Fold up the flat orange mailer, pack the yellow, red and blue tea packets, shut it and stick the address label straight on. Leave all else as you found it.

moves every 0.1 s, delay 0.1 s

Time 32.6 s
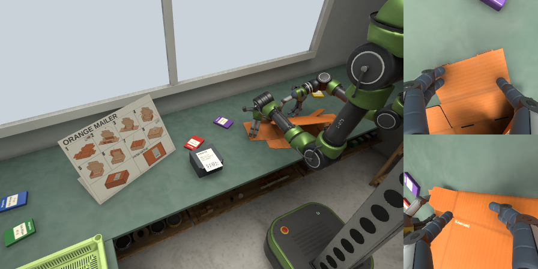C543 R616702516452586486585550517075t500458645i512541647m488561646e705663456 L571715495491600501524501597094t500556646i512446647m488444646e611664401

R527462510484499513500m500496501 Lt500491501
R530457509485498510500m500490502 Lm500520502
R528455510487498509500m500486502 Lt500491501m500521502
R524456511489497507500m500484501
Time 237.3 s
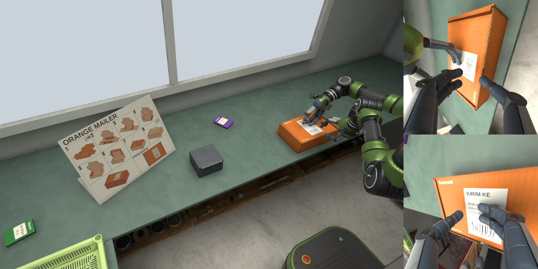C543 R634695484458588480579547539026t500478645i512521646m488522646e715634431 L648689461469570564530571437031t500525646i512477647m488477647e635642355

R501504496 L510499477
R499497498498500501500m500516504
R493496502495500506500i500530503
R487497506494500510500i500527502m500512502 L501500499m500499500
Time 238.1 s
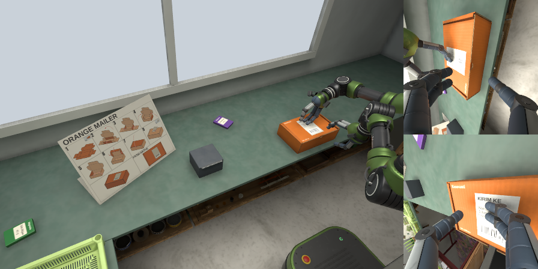C543 R629692486447581474573559535039t500478645i512534649m488534650e713632436 L653688452469570564530571436065t500541646i512459647m488459647e633642348

R496520499i500508501m500494499
R498514497i500511502m500497499
R498502495i500513503m500499500
R501494497i500515504
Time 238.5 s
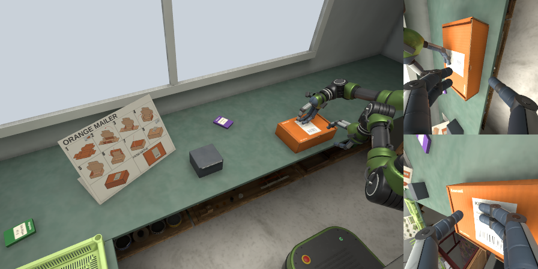C543 R627694488444578474571562534027t500478645i512522646m488522647e711630440 L653688452469570564530571436065t500541646i512459647m488459647e633642348

R512494502
R521500506i500512503m500499500
R521510506499500501500i500509502
R514516503i500507501m500498499
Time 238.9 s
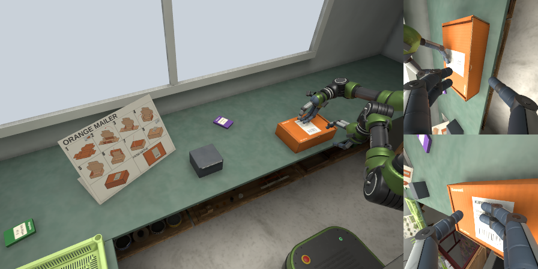C543 R629693489444578473571562534030t500478645i512527649m488523647e713631439 L652688453469571564530571436065t500541646i512459647m488459647e633642348

R507516501i500509501
R503509499
R501498499m500504501
R503490494i500519504
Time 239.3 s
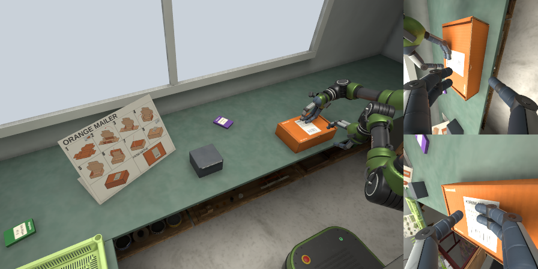C543 R632695490443577473570563534022t500478645i512516646m488517645e713630441 L652688452469570564530571436065t500541646i512459647m488459647e633642348

R510490481m500505501
R517494466i500515502m500502500
R522498455m500500501
R521503454i500506500m500499500
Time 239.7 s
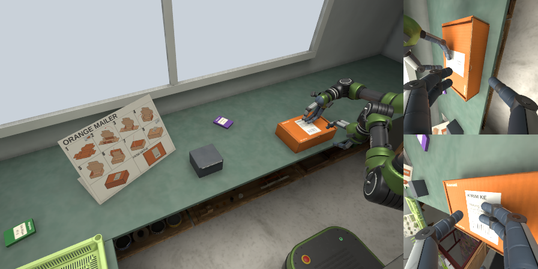C543 R634693486443578473570563533030t500478645i512529649m488522646e717634434 L652689453469571564530571436065t500541646i512459647m488459647e633642348

R515511467i500502500
R507517482i500499500
R503516493i500500501
R501510496i500503502
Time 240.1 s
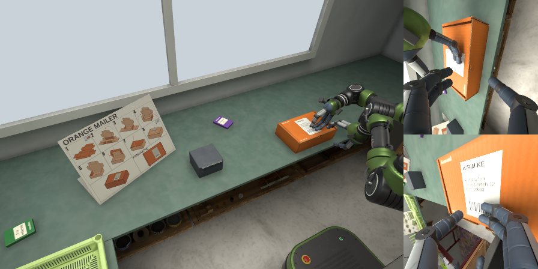C543 R640694475443578473570563534028t500478645i512524647m488521647e722638423 L652688452469570564530571436065t500541646i512459647m488459647e633642348

R500497497
R495490495i500510503m500504501
R485490490i500510503
R478496487m500501500
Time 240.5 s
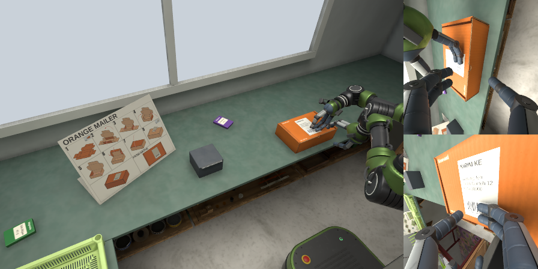C543 R640695475443578473570563533026t500478645i512522647m488520646e723638422 L652689453469570564530571436065t500541646i512459647m488459647e633642348

R481507489i500499500
R489515494i500496498
R496514497i500496498
hold
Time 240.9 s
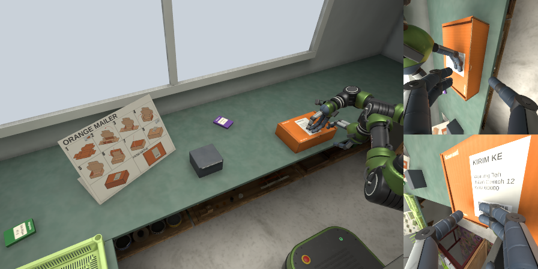C543 R634695472443578473570563533026t500478645i512521646m488521646e721638422 L652688453469570564530571436065t500541646i512459647m488459647e633642348

R500507498
Ri500506502m500504502
Ri500507503m500505502
Ri500508503m500506502
Ri500509503m500507502
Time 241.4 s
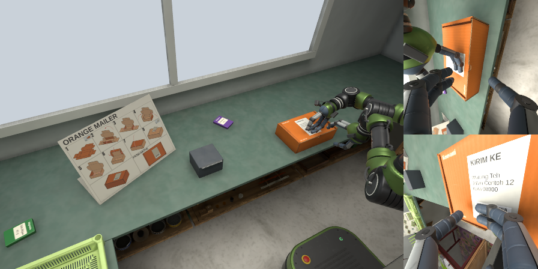C543 R634696472444578473571562533022t500478645i512516645m488517645e721638423 L652688453469570564530571436065t500541646i512459647m488459647e633642348

Ri500510503m500508503
Ri500511503m500509503
Ri500512504
Ri500513504m500510503 L500500499
Rm500511503
Ri500514504m500511503
Ri500515504m500512503 L500499499
hold
Ri500516504m500513503
Ri500517504
R501501499m500514503
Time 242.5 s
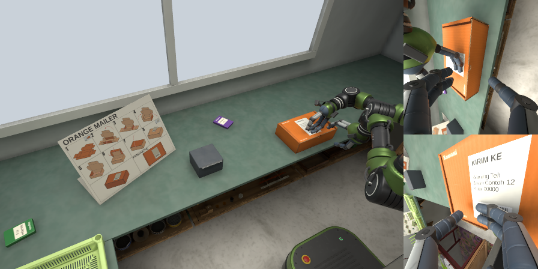C543 R634696472443578473570563533023t500478645i512518646m488519646e721638423 L653688452469570564530571436065t500541646i512459647m488459647e633642348

R503491500i500518504
R506482501i500518503m500514503
R508475502t500499500i500517502m500512502
R507467501t500490500i500519499m500511499
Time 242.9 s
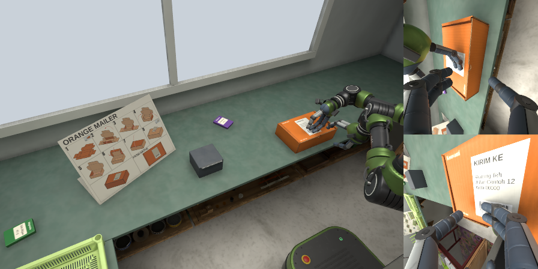C543 R634693472444578472570563533036t500478645i512531649m488530649e721638422 L652688452469571564530571436065t500541646i512459647m488459647e633642348

R505460500t500482500i500510497m500510497
R502456499t500483500i500504498m500507498
R500455499t500489500
R500465499i500498500
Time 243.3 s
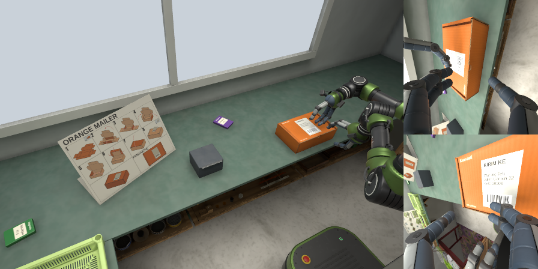C543 R636680473443578473570563533063t500461646i512543647m488540647e723639420 L652688452469570564530571436065t500541646i512459647m488459647e633642348

R500479499
hold
L500500499
hold
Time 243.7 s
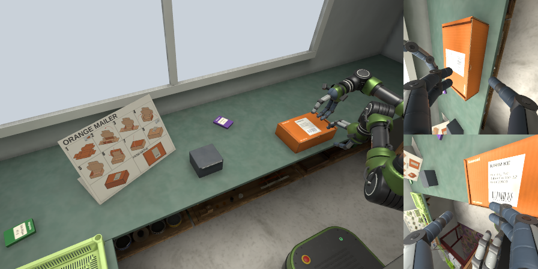C543 R636673473443578472570563533065t500458646i512541647m488541647e723639419 L652688452469570564530571436065t500541646i512459647m488459647e633642348

hold
hold
hold
hold
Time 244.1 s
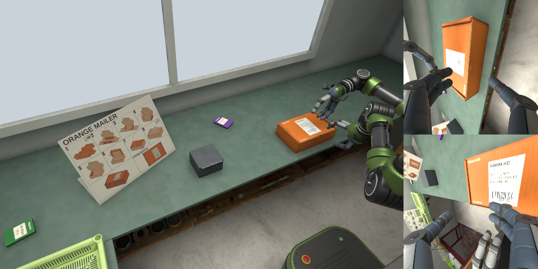C543 R636673473443578472570563533065t500458646i512541647m488541647e723639419 L652688452469570564530571436065t500541646i512459647m488459647e633642348

hold
hold
hold
hold
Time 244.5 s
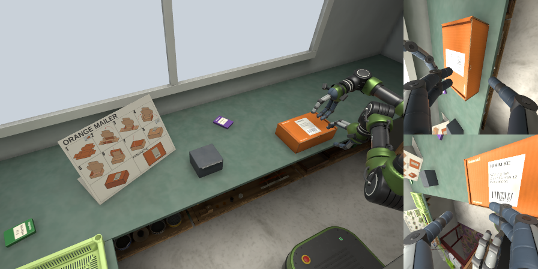C543 R636673473443578472570563533065t500458646i512541647m488541647e723639419 L652688452469570564530571436065t500541646i512459647m488459647e633642348

done
